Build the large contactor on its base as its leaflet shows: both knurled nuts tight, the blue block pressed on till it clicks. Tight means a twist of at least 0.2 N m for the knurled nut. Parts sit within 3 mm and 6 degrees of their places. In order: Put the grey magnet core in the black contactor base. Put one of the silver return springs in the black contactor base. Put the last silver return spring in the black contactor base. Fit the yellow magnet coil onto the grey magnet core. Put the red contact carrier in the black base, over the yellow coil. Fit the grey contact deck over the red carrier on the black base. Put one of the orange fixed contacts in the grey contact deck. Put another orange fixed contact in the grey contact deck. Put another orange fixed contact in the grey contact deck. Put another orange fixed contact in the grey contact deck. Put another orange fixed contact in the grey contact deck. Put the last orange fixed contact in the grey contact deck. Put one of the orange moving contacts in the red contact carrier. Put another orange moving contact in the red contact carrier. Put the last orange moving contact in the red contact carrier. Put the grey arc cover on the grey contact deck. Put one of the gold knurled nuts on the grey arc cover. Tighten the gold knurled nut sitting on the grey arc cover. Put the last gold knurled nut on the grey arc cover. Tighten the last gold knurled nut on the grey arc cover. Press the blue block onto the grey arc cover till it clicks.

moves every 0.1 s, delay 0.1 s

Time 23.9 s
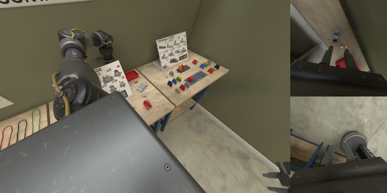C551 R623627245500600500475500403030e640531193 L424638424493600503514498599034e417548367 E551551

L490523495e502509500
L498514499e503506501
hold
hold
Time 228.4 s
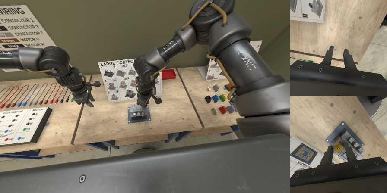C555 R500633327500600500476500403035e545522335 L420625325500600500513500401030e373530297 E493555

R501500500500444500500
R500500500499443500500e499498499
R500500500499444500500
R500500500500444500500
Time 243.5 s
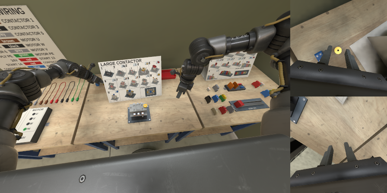C555 R554625343500600500548500588034e607529329 L409650395530585543583500444039e385565307 E493555

L503519502
L503522501
L501518500
hold
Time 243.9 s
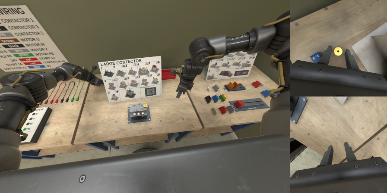C555 R554625343500600500548500588034e607529329 L410656396530585543583500444039e389569308 E493555

L500503499
hold
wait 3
L500500500
L500500499
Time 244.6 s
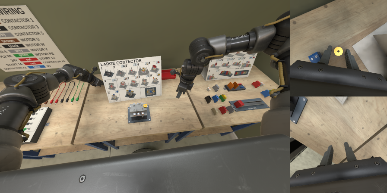C555 R554625343500600500548500588034e607529329 L410658395530585543583500444039e389570308 E493555

hold
hold
hold
L500500500501500500481
hold
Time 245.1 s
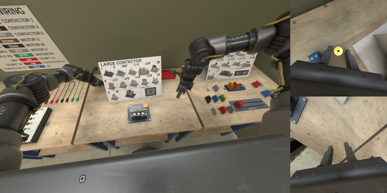C555 R554625343500600500548500588034e607529329 L410658395530585543583500444039e389570308 E493555

hold
hold
hold
hold
L501493500
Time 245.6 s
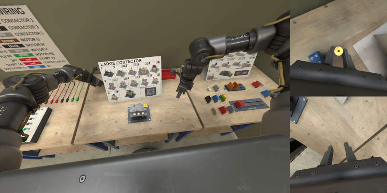C555 R554625343500600500548500588034e607529329 L410658395530585544583500444025e389571308 E493555

L501482499500499500500
L499474493499495497500
L498472481499489492500
L498473472500483488500
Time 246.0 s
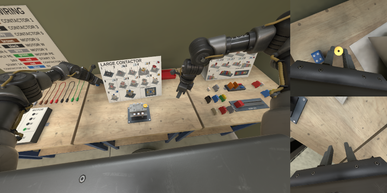C555 R554625343500600499548500588034e607529329 L410651393530584545585498448025e385567306 E493555

R499499499 L499475467502479487500e453494462
L500477466503474489500e459497461
L503477467504471492500
L506479469503468496500
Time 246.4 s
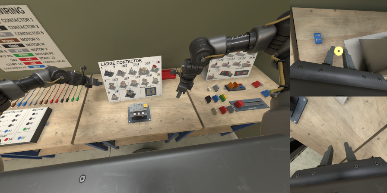C555 R554625343500600500548500588034e607529329 L410640381525578557596485478025e367564291 E493555

L507482469501465499500
L507485473500466502500
L507488478499468503500
L508491481499470504500
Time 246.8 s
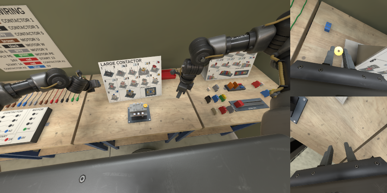C554 R554625343500600500548500588034e607529329 L413633367493577564594484530025e365563290 E493555

L508492484498474504500e545487545
L510493485497477503500e550473546
L509493486497478503500e558453545
L509493485497477503500e567441542
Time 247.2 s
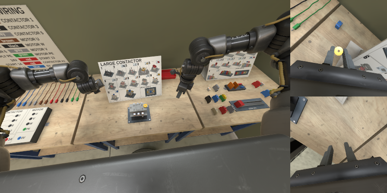C555 R554625343500600499548500588034e607529329 L417630360471578556579487560025e384552308 E493555

L512492482496472503500e583440538
L518491478495465502500e592450530
L524490476496461502500e589462520
L529491475496461501500e575476510
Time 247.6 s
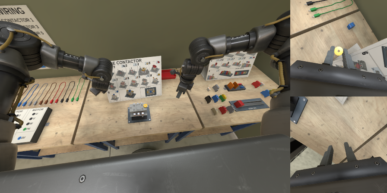C555 R554625343500600500548500588034e606529329 L423627352449579534545492589025e416532320 E493555

L533492475497461499500e567486505
L535493475497461498500e559488500
L537494475498461498500e554489497
L539495476498462497500e547492495
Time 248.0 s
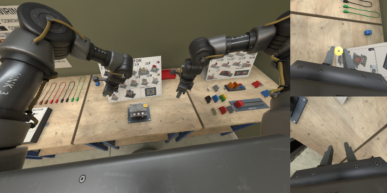C555 R554625343500600500548500588034e607529329 L438624342441581500493495600025e441527321 E493555

L541494477498462497500e537496495
L541495477499462497500e528500496
L541496477500462497500e516502498
L540496478500463497500e507502499
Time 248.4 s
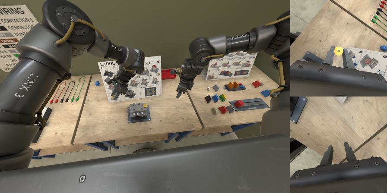C555 R554625343500600500548500588034e606529329 L452623334450583473448496585025e451526320 E493555

L541496478500462496500e499502501
L542496479500463497500e489501502
L539498481500466497500e481504504
L533502484501471497500
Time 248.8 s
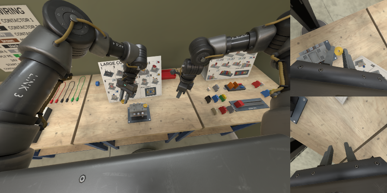C555 R554625343500600500548500588034e607529329 L471621325476585452410499543025e449527320 E493555

L521510490500481498500
L510515496500491499500
L503512499
L501505500
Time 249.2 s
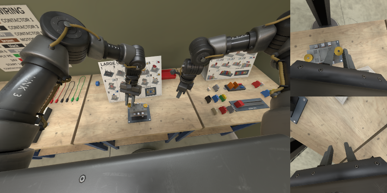C555 R554625343500600500548500588034e607529329 L477626322486585449404500526025e445533322 E493555

hold
hold
hold
L500501501500499500500
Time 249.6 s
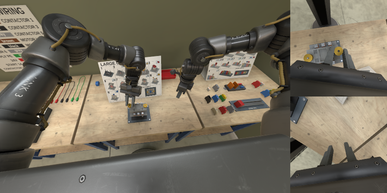C555 R554625343500600500548500588034e607529329 L477626322486585449404500527025e445533322 E493555

L501502501
L502504501
L502505501501500500500
L501507500
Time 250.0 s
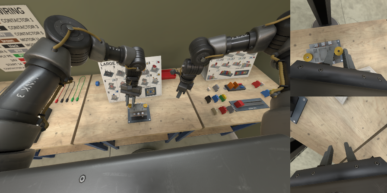C555 R554625343500600500548500588034e607529329 L477627323486585449403500526025e445534322 E493555

L500508500
L499509500
L500509500
L500505500
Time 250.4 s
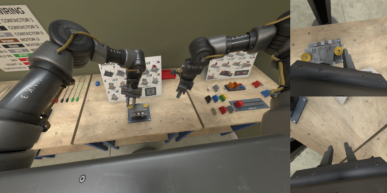C555 R554625343500600500548500588034e607529329 L477631323487585450403500526025e446537322 E493555

hold
hold
L500501499500500500510
L500501499500500500509
hold
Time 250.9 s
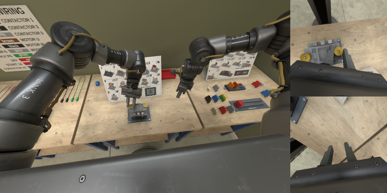C555 R554625343500600500548500588034e607529329 L477631323487585450403500526025e446537322 E493555

hold
L499500500503500499500
L499501501507500498500
L500501501511500497500
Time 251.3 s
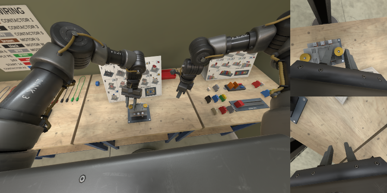C555 R554625343500600500548500588034e607529329 L477632323487586451403500526034e445537323 E493555

L500501501512500497500
L500500501512500496500
L500501501512500496500
L501500501513500496500
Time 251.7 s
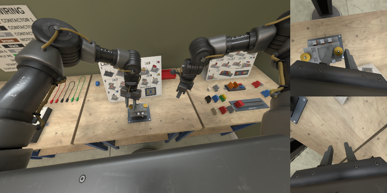C555 R554625343500600500548500588034e607529329 L477632323491593465403500526034e436535323 E493555

L500500500512500497500
L500500500512500496500
L500501500512500496500e489493498
L500501500512500496500
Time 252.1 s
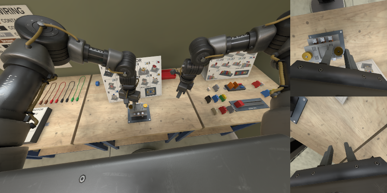C555 R554625343500600500548500588034e607529329 L477633323496599485403500526034e428532322 E493555

L500501500512500497500e488506500
L500500500510500498500e487515501
hold
hold
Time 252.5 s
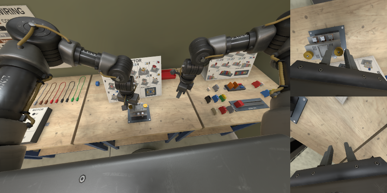C555 R554625343500600500548500588034e607529329 L477633324500600500403500526034e424535322 E493555

hold
hold
L500500500500500500480
L500500500
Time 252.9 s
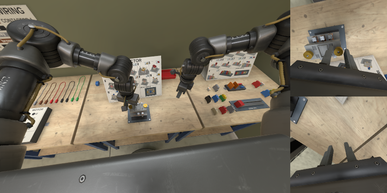C555 R554625343500600500548500588034e607528329 L477633324500600500403500526034e423535322 E493555

hold
hold
L500500500500503500500
L500500500500522500500
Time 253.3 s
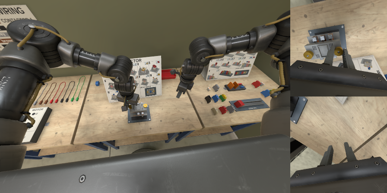C555 R554625343500600500548500588034e607528329 L477633324500600500403500526024e424535322 E493555

L500500500500542500500
L500500500500552500500
L500500500500555500500
L500500500500555500500e504490499
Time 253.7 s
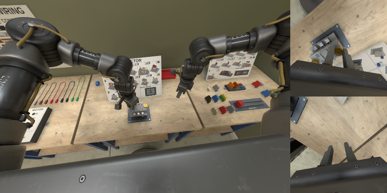C555 R554625343500600500548500588034e607529329 L478633324500600500427500568024e424534322 E493555

L500500500500555500500
L500500500500555500500
L500500500500555500500e504492499
L500500500500556500500
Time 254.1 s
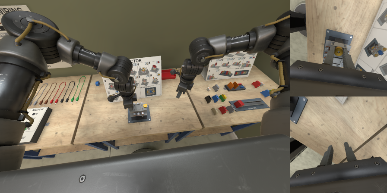C555 R554625343500600500548500588034e607529329 L477633324500600500496500600024e426531322 E493555

L500500500500555500500e506489498
L500500500500555500500
L500500500500555500500
L500500500500556500500
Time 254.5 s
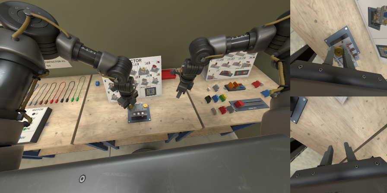C555 R554625343500600500548500588034e607528329 L477633324500600500575500567024e428526321 E493555

L500500500500556500500e508489498
L500500500500555500500
L500500500500555500500
L500500500500556500500
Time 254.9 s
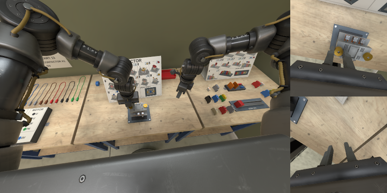C555 R554625343500600500548500588034e607529329 L478633324500600500600500504024e431523320 E493555

L500500500500555500500e509489497
L500499500500554500500
L500499500501554500500e499500500
L500499500500555500500
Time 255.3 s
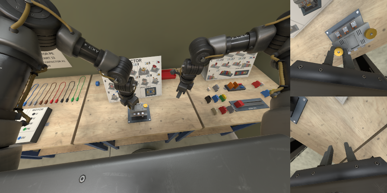C555 R554625343500600500548500588034e607529329 L478633324500600500573500432024e434519319 E493555

L500499500500555500500
L500499500500556500500e502497499
L500499500500555500500e498501500
L500499500500555500500
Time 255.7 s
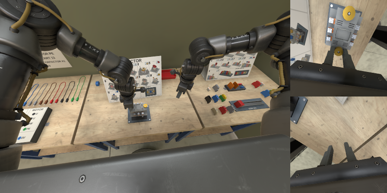C555 R554625343500600500548500588034e607529329 L478633324500600500503500400024e434520319 E493555

L500499500500555500500e500499500
L500499500500555500500e497502501
L500499500500555500500
L500499500500555500500
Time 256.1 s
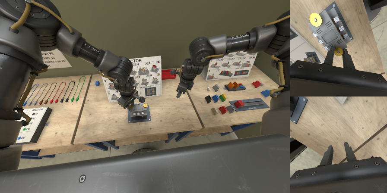C555 R554625343500600500548500588034e607529329 L477633324500600500432500427024e433520319 E493555

L500499500500552500500
L500499500500534500500
hold
L500499500500502500500
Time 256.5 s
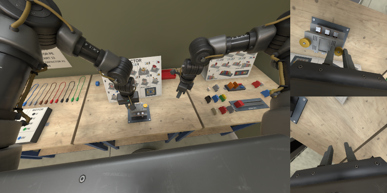C555 R554625343500600500548500588034e607529329 L477633324500600500401500485024e435518319 E493555

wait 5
L500498500
hold
hold
L500498500500500500510
hold
hold
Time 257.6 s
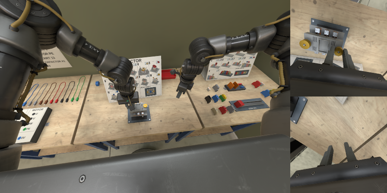C555 R554625343500600500548500588034e607529329 L478633324500600500401500487034e435518319 E493555

hold
L500501500500488500500
L500501500500467500500e497503501
L499500500500450500500
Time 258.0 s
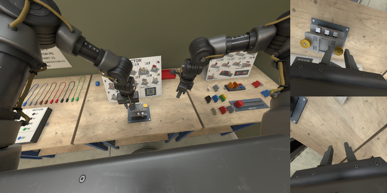C555 R554625343500600500548500588034e607529329 L478633324500600500402500481034e435518319 E493555

L499500500500444500500
L500500500500444500500
L500500499500444500500
L500500500500444500500e494507502
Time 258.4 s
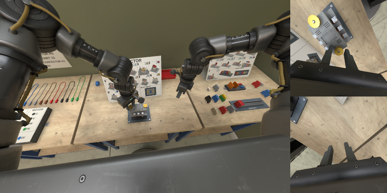C555 R554625343500600500548500588034e607529329 L477633324500600500441500419034e432522320 E493555

L500500499500444500500
L500500500500443500500
L500500500500443500500
L500500500500443500500e496507501
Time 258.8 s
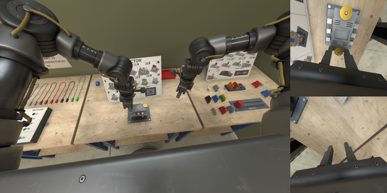C555 R554625343500600500548500588034e607529329 L477633324500600500516500401034e429525321 E493555

L500500500500444500500
L500500499500444500500
L500500499500444500500
L499500500500444501500
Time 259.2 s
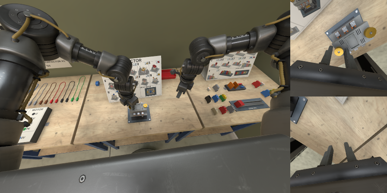C555 R554625343500600500548500588034e607528329 L478633324500600500588499453034e426530321 E493555

L500500500500444500500e497507501
L500500500500444500500
L500499500500444500500
L500500500500444500500
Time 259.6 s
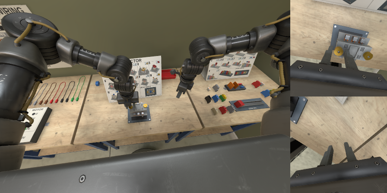C555 R554625343500600500548500588034e607529329 L477633324500600500598500521034e425532322 E493555

L500500500500444500500
L500500500500443501500e499506501
L500500500500444500500
L500500500500443500500
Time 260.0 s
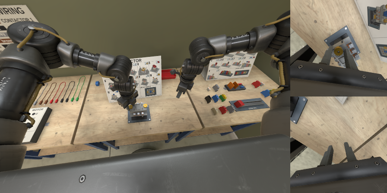C555 R554625343500600500548500588034e607529329 L478633324500600500553500585034e423536322 E493555

L500500499500444500500e500501500
L500500499500444500500e502495500
L500499500500443500500
L500500500500455500500e500501500
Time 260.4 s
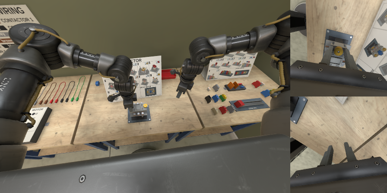C555 R554625343500600500548500588034e607528329 L478633324500600500475500597034e423537322 E493555

L500500500500477500500
L500500500
hold
hold
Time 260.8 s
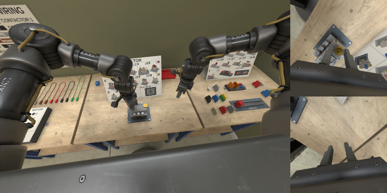C555 R554624343500600500548500588034e607528329 L478632324500600500439500579034e423537322 E493555

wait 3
L499501500
hold
L500500499
hold
hold
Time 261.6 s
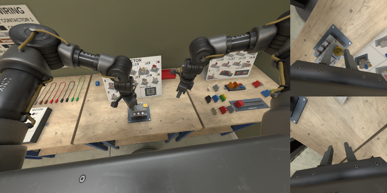C555 R554624343500600500548500588034e607528329 L477633324500600500439500579034e423537322 E493555

L500500500500500500480
hold
hold
hold
hold
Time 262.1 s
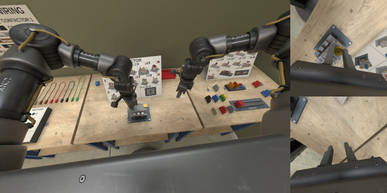C555 R554624343500600500548500588034e607528329 L477633324500600500439500579025e423537322 E493555

hold
L500500500500512500500
L500500500500533500500
L500500500500550500500
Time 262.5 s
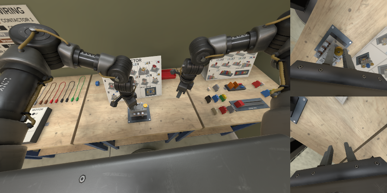C555 R554624343500600500548500588034e607528329 L477633324500600500449500586024e423537322 E493555

L500500500500555500500
L500500500500556500500e505489499
L500500500500556500500
L500500500500556500500
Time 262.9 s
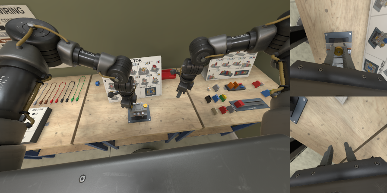C555 R554624343500600500548500588034e607528329 L478633324500600500525500597024e424534322 E493555

L500500500500556500500
L500500500500557500500e506490499
L500500500500557500500
L500500500500556500500
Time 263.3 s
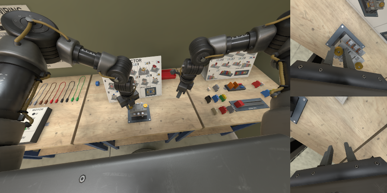C555 R554625343500600500548500588034e607529329 L478633324500600500591500541024e426530321 E493555

L500500500500556500500
L500499500500557500500e507489498
L500499500501558500500
L500499500501556500500
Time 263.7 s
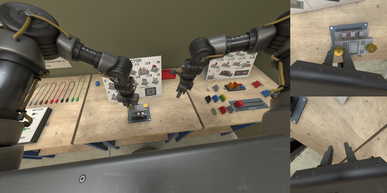C555 R554625343500600500548500588034e607529329 L478633324500600500596500472024e428527321 E493555

L500499500500556500500
L500499500500557500500e507490498
L500499500500556500500
L500499500500556500500
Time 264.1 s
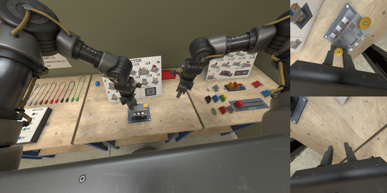C555 R554625343500600500548500588034e607529329 L478633324500600500546500411024e430524320 E493555

L500499500500556500500e508489497
L500499500500556500500
L500499500501557500500e502496499
L500499500500557500500
